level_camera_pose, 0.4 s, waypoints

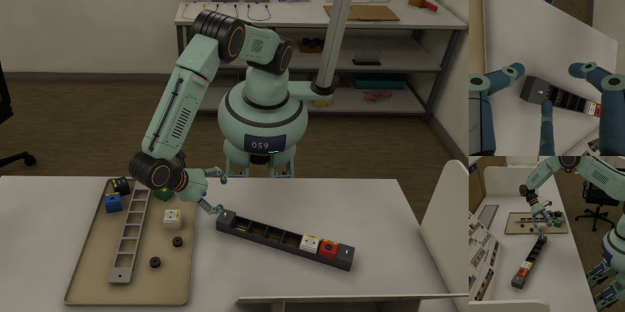R -42 750 790, 54 71 46, 83 -36 -42, 66, tips 0 -41 147, 35 20 147, -36 21 147. Base. Camera 855, 1 62 79, 100 -2 0
R490687447554571546583464458066t500500500i500500500m500500500 B500500500

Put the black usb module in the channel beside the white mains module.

R463687459521572566594466508066
